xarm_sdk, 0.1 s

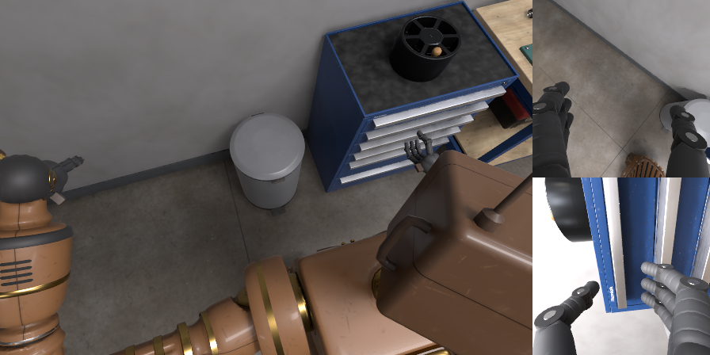R 494 -491 916, 100 0 -6, -6 0 -100, 55, tips 0 -39 145, 23 34 146, 0 34 146, -23 34 146. L 445 622 1387, 40 41 -82, 60 -79 -10, 126, tips 0 76 145, 23 -74 147, 0 -74 147, -23 -74 147. Camera 101 205 1975, 36 -7 -93, -27 -96 -3
right.set_servo_cartesian([494.1, -491.3, 915.8, -93.7, 0.0, -90.2])
right.set_gripper_position(372)
right.move_thumb(0.0, -38.6, 144.6)
right.move_index(23.0, 34.3, 146.1)
right.move_middle(0.0, 34.3, 146.1)
right.move_ring(-23.0, 34.3, 146.1)
left.set_servo_cartesian([444.6, 621.9, 1386.6, -172.8, -34.1, 33.1])
left.set_gripper_position(850)
left.move_thumb(0.0, 75.7, 144.9)
left.move_index(23.0, -74.1, 146.5)
left.move_middle(0.0, -74.1, 146.5)
left.move_ring(-23.0, -74.1, 146.5)

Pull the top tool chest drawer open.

right.set_servo_cartesian([510.8, -491.9, 916.4, -93.7, 0.0, -90.2])
right.set_gripper_position(310)
right.move_thumb(0.0, -33.6, 144.6)
right.move_index(23.0, 30.3, 146.1)
right.move_middle(0.0, 30.3, 146.1)
right.move_ring(-23.0, 30.3, 146.1)
